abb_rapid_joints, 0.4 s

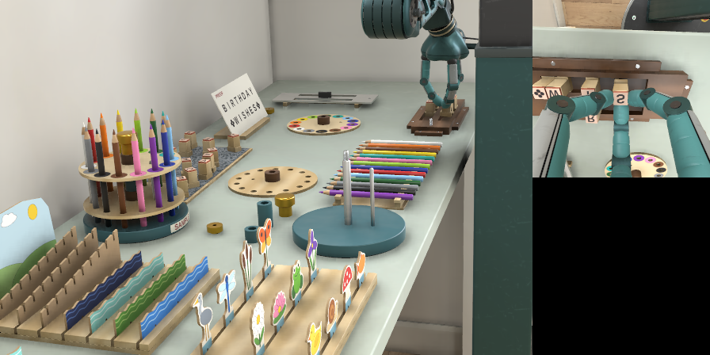R joints 97 -17 113 -15 -60 -152, 30 -261 53, 4 0 -100, 51 86 2, 9, tips 0 -18 151, 14 8 151, -4 2 151. Torso joints 812. Base. Camera -179 1640 515, 30 -90 -31, -95 -29 -6
MoveAbsJ [96.8,-16.5,113.1,-15.1,-60.4,-152.2], vmax, fine, tool0;
g_MoveTo 9.5;
Set_thumb [0.0,-17.9,151.3];
Set_index [14.0,8.1,151.2];
Set_middle [-4.3,2.5,151.0];
Set_torso [811.8];
Set_base [0.0,0.0,0.0];

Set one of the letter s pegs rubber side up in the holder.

MoveAbsJ [96.6,-16.8,112.5,-16.4,-59.2,-151.6], vmax, fine, tool0;
g_MoveTo 0.0;
Set_thumb [0.0,-10.7,148.4];
Set_index [4.0,4.1,146.2];
Set_middle [-0.3,-0.5,147.8];
